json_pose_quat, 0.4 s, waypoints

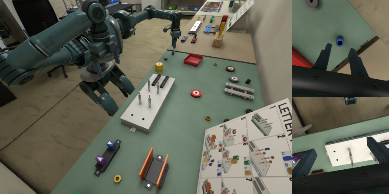R 289 -265 242, 0 0 -100, 0 100 0, 110. L 382 411 79, 1 0 -100, -50 87 0, 38. Base. Camera 663 -638 542, -34 63 -70, 90 44 -5
{"right": {"position": [0.289, -0.265, 0.242], "rotation": [0.000, 0.000, 1.000, 0.001], "gripper": 0.110}, "left": {"position": [0.382, 0.411, 0.079], "rotation": [0.005, -0.258, 0.966, 0.000], "gripper": 0.038}, "base": [0.000, 0.000, 0.000]}

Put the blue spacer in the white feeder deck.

{"left": {"position": [0.383, 0.410, 0.021], "rotation": [0.004, -0.256, 0.967, -0.001]}}
